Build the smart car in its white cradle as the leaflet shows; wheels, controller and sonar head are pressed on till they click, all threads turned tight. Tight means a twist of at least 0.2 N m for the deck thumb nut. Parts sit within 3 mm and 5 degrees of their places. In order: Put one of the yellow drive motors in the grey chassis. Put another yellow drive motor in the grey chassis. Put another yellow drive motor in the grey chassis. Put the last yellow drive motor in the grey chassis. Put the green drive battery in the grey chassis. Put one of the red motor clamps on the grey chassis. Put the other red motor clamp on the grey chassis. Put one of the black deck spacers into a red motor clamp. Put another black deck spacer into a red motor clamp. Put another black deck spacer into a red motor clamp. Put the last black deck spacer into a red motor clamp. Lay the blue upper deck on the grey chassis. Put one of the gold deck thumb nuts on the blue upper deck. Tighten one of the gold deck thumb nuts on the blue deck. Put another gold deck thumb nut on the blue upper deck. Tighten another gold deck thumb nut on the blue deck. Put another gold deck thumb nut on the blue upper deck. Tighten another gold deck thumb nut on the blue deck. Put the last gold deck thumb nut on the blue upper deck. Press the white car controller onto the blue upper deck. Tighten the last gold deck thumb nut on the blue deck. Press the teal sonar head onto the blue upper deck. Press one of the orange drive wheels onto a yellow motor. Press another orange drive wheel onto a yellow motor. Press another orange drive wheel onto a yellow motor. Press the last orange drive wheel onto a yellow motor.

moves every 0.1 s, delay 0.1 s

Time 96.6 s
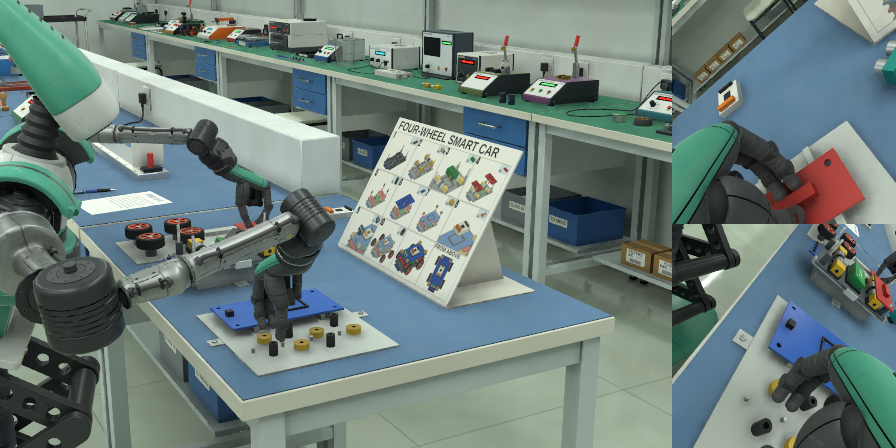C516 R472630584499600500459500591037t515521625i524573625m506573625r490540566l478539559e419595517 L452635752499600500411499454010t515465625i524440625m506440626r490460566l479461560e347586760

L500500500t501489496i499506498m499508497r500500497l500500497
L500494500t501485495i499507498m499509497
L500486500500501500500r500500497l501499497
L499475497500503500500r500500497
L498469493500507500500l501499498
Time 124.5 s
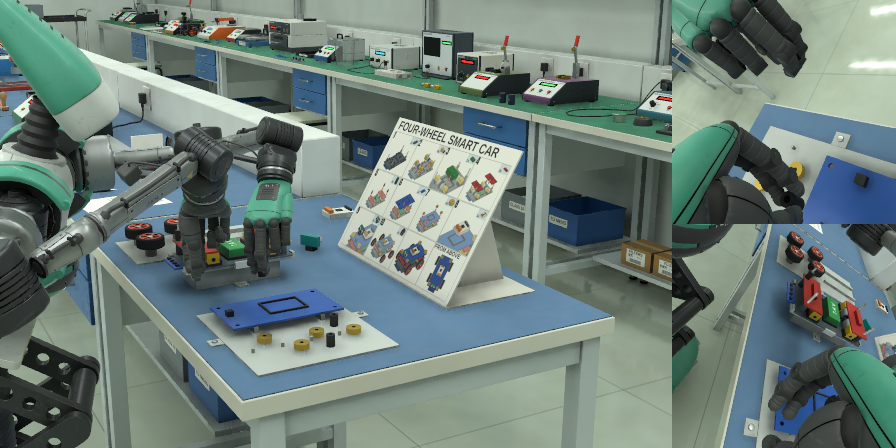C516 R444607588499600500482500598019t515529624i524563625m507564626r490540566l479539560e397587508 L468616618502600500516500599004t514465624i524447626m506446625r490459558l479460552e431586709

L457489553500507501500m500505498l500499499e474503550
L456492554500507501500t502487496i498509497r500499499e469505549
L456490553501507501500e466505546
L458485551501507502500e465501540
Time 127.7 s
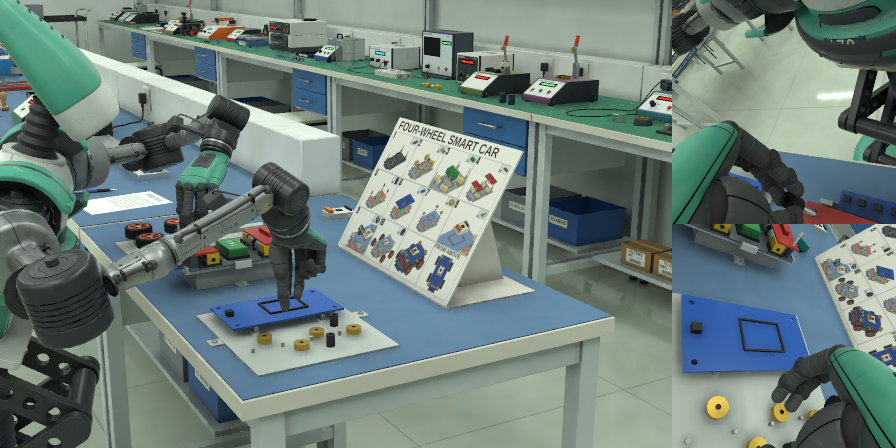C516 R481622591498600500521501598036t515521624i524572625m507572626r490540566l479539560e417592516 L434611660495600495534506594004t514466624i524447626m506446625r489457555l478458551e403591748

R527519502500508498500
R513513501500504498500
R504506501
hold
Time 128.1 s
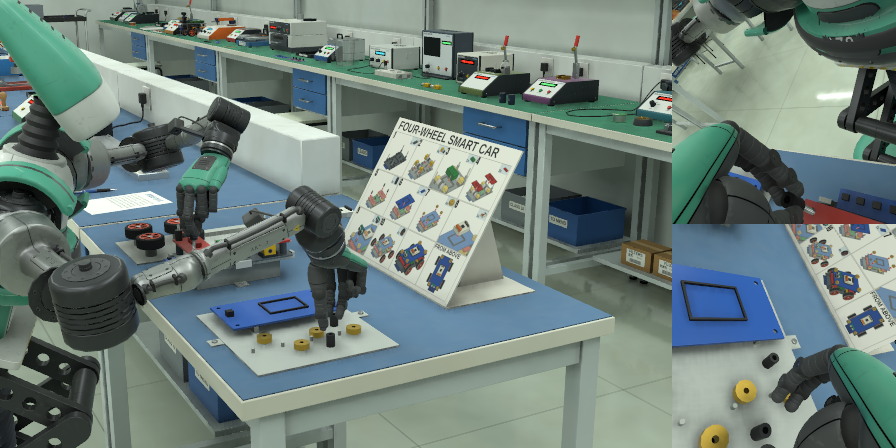C516 R494630593499600500533501594036t515521624i524572625m507572626r490540566l479539560e422595520 L434612660494600495534506594004t514466624i524447626m506446625r489457555l478458551e403592748

L500500500
hold
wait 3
R499499499
hold
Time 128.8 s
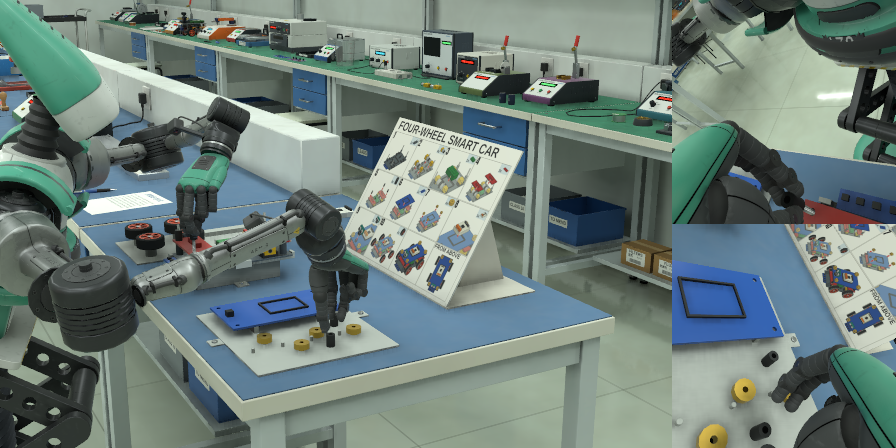C516 R494630593499600500534500594036t515521624i524572625m507572626r490540566l479539560e422596520 L434612660495600495534506594004t514466624i524447626m506446625r489457555l478458551e403592748

hold
hold
R500505501t500503500i500498500m500497500 L500504500
R500512501t500506500i500496500m500494500 L500509499
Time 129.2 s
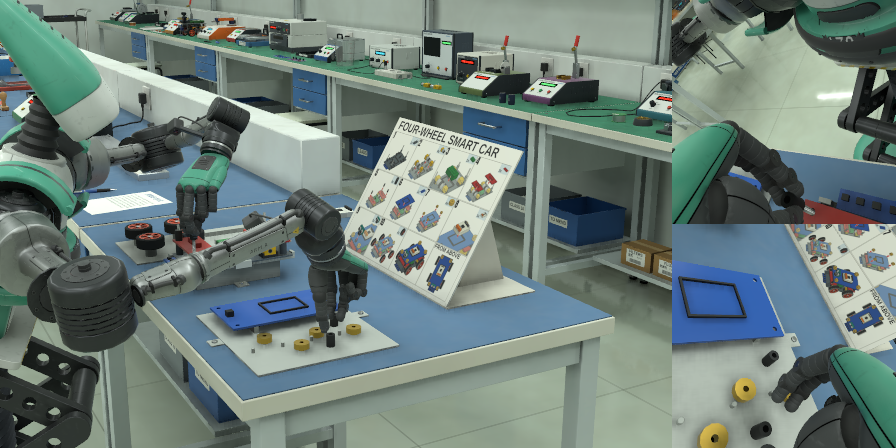C516 R494630592499600500534500594036t515521624i524572625m507572626r490540566l479539560e422595520 L434612660495600495534506594004t514466624i524447626m506446625r489457555l478458551e403592748

R500516500i500496500 L500514499501500501500
R500514499t500504500i500496500m500494500 L500514499
R500510500t500504500i500496500m500494500 L500512500
R500507500t500504500i500496500m500494500 L499507500
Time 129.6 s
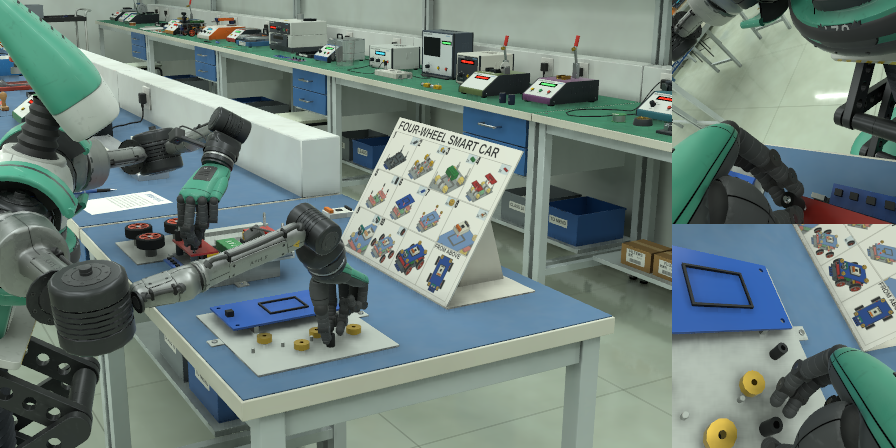C516 R494636592499600500534500594024t515528624i524567625m507565626r490540566l479539560e422597520 L434618660494600496534506594004t514466624i524447626m506446625r489457555l478458551e403594748

Rt500504500i500496500m500494500
Rt500504500i500496500m500494500
Rt500504500i500495500m500494499
Rt500504500i500495500m500494499
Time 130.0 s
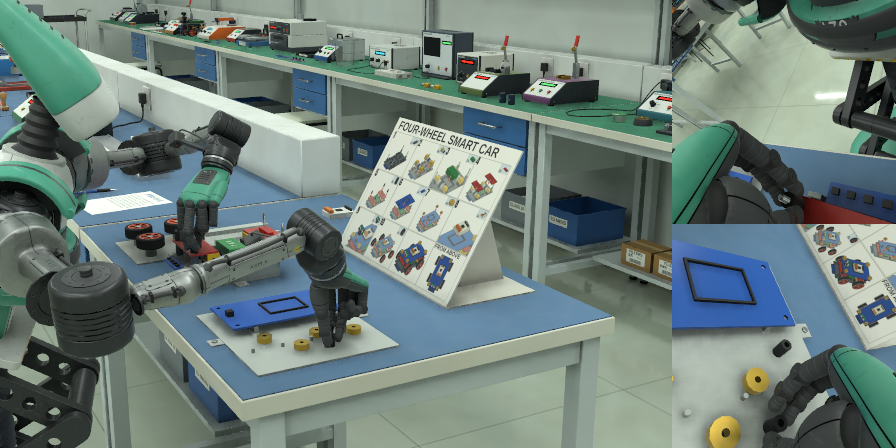C516 R494637592499600500534500594012t515533624i524562625m507557626r490540566l479539560e422597520 L434619660494600496534506594004t514466624i524447626m506446625r489457555l478458551e402595748

Rt500504500i500495500m500494500
Rt500499500i500495500m499500500
Ri500495500
Rt500504499i499499500m500497499
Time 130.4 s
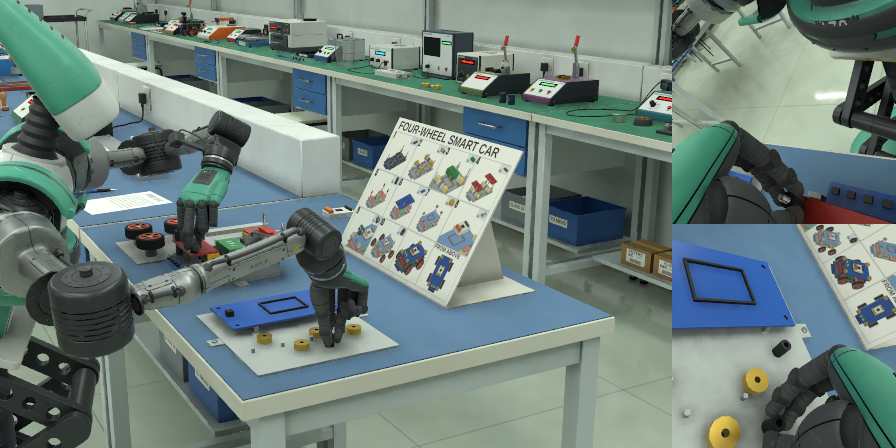C516 R494637593499600500534500594008t515533625i524556626m506554626r490540566l479539560e422597520 L434619660494600496534506594004t514466624i524447626m506446625r489457555l478458551e402595748

R500498500t501511497i499499499m500494498r500500499l500500499
R500495500t501511497r500500497l500500497
R500490500t501511497i499496498m500495498l501500497
R499486502i499495498m500494497r500500497
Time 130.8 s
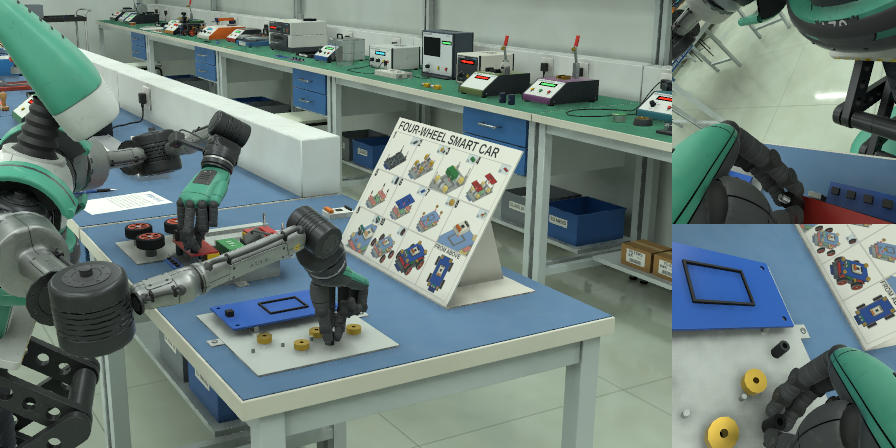C516 R494636592499600500534500594005t516535624i524557626m506553626r490540564l479539558e422597520 L434619660494600496534506594004t514466624i524447626m506446625r489457555l478458551e402595748

R497482509r500500497l501500497
R494477518m499494497
R489472532t500510497r500500497l500500498
R486468542r499500497l500500498e519490516
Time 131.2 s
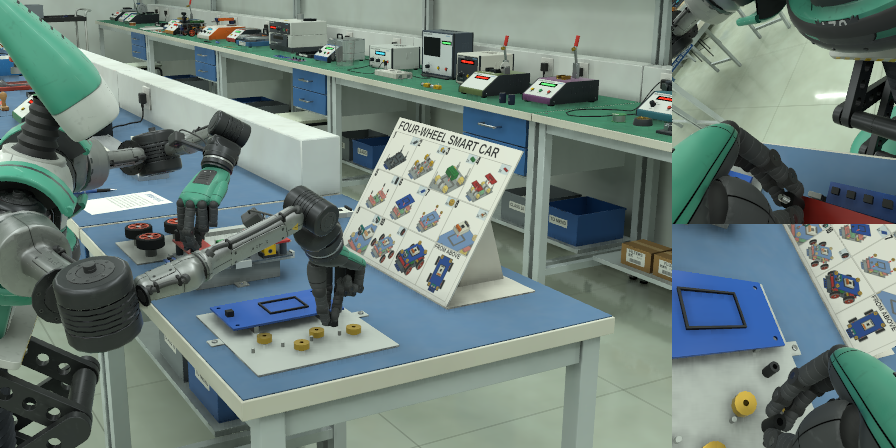C516 R493628597499600500534500594005t516535624i524557625m507553626r491540561l480539555e423596521 L434619660494600496534506594004t514466624i524447626m506446625r489457555l478458551e402595748

R484466550
R483464552
R482465554r500501498l500501499
R483464553
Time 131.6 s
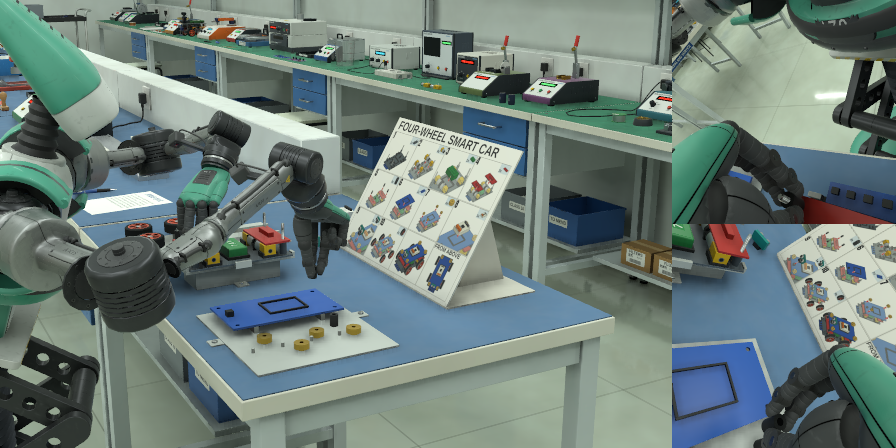C516 R487615617499600499534501594005t516535624i524557625m506553625r490540558l479539553e432592528 L434619660494600496534506594004t514466624i524447626m506446625r489457555l478458551e402594748

R483465553e525481536
R483467551r500501499l500501499e522479537
R485475544e517482533 L500500500
R489485534
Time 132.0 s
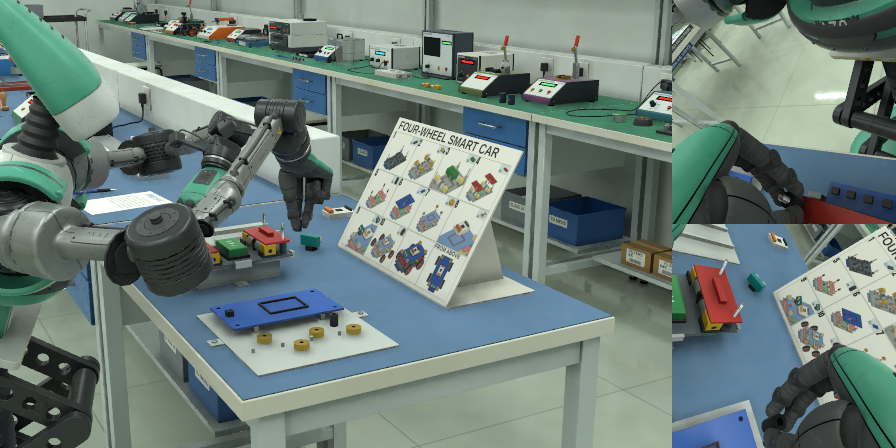C516 R480601638499600499534501594005t516535624i524557625m506553625r490541557l478541552e442586542 L434619660494600496534506594004t514466624i524447626m506446625r489457555l478458551e403595748

R494496520t499510497r500502499l500501499
R497502509
R499504502
hold
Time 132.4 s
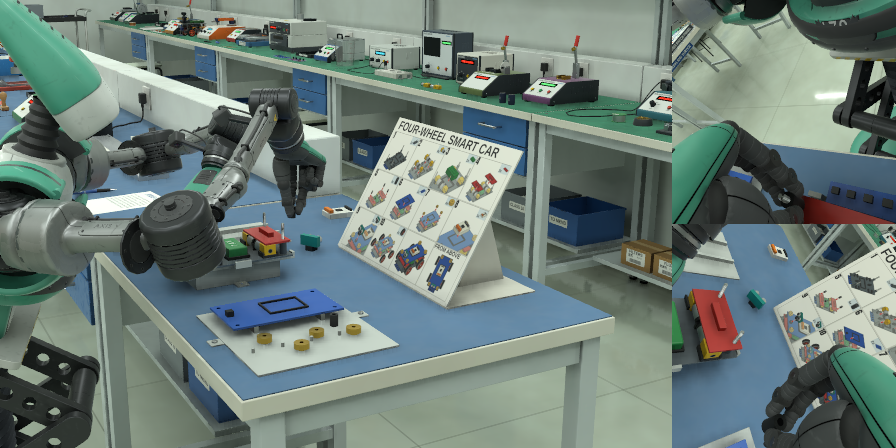C516 R478600646500600499534501594005t515535624i524557625m506553625r490543556l478542551e446583549 L434619660494600496534506594004t514466624i524447626m506446625r489457555l478458551e403595748

hold
hold
R500499500500501500500 Lt501495499i499504499m500502499
Lt500501500i500501500m500501500
L500500500500501500500i500499500m500499500
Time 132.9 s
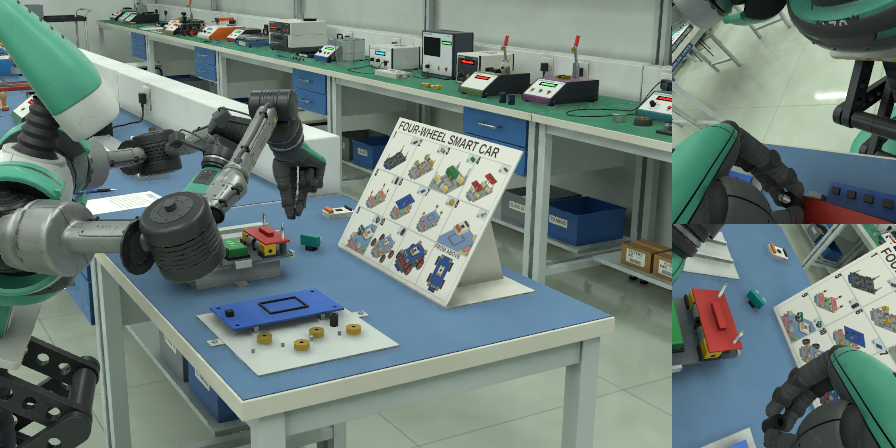C516 R478600646499600500535501594005t515535624i524557625m506553625r490543556l478542550e446583549 L434619660494600496534506594005t514466625i524446626m506446625r489457555l478458551e403595748

Lt500501500i500498500m500498500
L500495500t500502500i500497500m500497500
L499488500t500503500i500497500m500497500
L499476500t501505500i499490499m500492500r500502504l500501503e503488499
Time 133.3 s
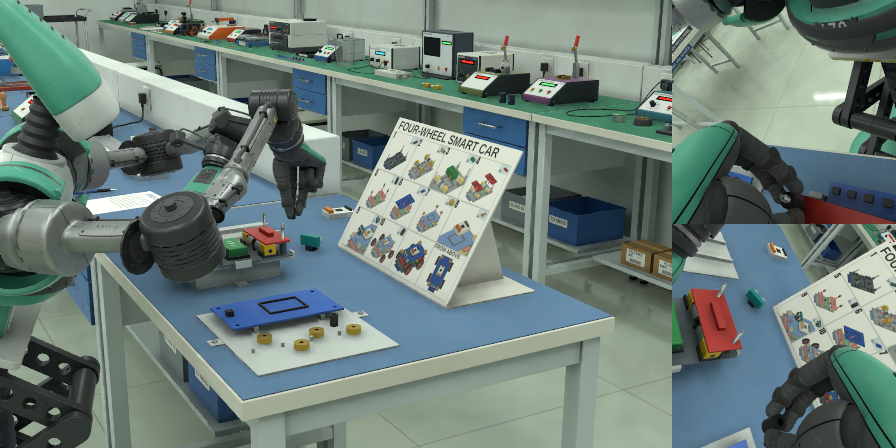C516 R478600646499600500535501594005t515535624i524557625m506553625r490543556l478542550e446583549 L434618660494600496535506594010t514468625i524444626m506443625r489457555l478458551e403595748

R499500501 L499468502501499500500t501503500i499492499
R497500507 L498465509501496500500t501500500m500496500r500502507l501502506
R494500516 L496468519501494500500i500499500r500500504l500501503
R489501532 L492477535501490499500r500500504l500500503
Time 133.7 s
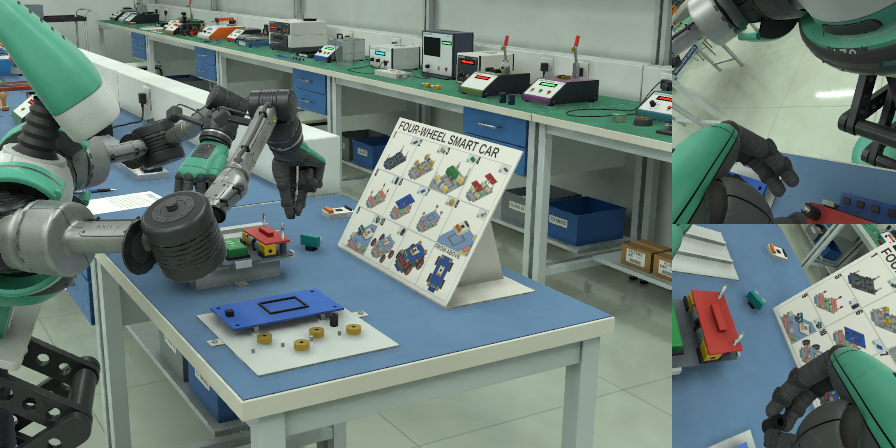C516 R478600647499600500535501594005t515535624i524557625m506553625r490543556l478542550e446583550 L434605662494600497531505595020t515471625i523436625m506436625r490459562l478460556e404590747

R485502546 L489487549501487499500l500500502e452495525
R482502557e510490544 L487496559501485499500r500500502e438497527
R480501560e507488549 L486499562501485499500r500500502l501500501e433498523
R480501561500500500500t500511497m499493497r499500500e504489552 L485500563502486499500l501500501
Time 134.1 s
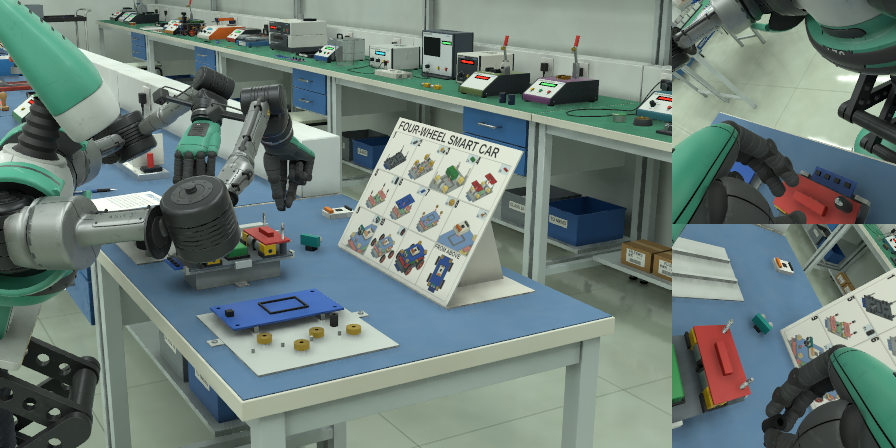C516 R472601666499600499535501594005t515535624i524557625m506553626r490543556l478542550e450581563 L430601682496600497514504599019t515471625i523436625m506436625r490459565l478460558e386587756

R480502560t501512496m499492496e501492554 L485500562502486499500r500501501
R481504557t501513496i499494498e497492550 L486501561502485499500
R483507552 L487504558502486499500l500501501
R488510539m500496498 L489508548502488499500
